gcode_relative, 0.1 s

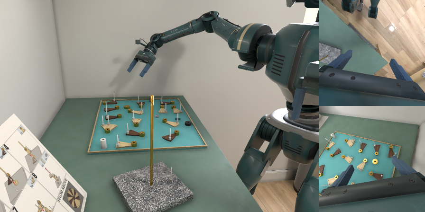R 250 -744 199, 67 0 -74, 0 -100 0, 110. L 379 174 292, 0 0 -100, 0 100 0, 110. Base. Camera 936 307 504, -59 -72 -37, -78 62 2

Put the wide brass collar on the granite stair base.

T1 G91 G1 X-1.0 Y-0.2 Z-15.2 A0.0 B0.0 C0.0 S70.0
